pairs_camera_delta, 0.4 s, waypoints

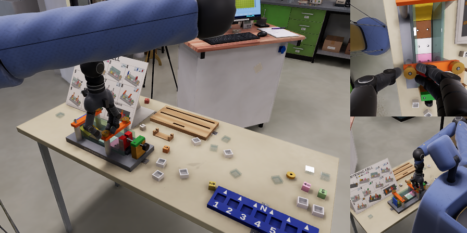R -271 55 1017, 1 84 54, 65 -42 64, 32, tips 0 -28 177, 15 27 178, -15 26 178. Base. Camera 727, 2 -85 -53

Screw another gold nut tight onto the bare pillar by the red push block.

position x=+1 y=+0 z=+0 rotation rx=+0.0 ry=-0.1 rz=+0.0 grip=-7 thumb thumb_x=+0 thumb_y=+5 thumb_z=+0 index index_x=+0 index_y=-6 index_z=+0 middle middle_x=+0 middle_y=-8 middle_z=+0 | base forward=+0 left=+0 turn_left=+0.0
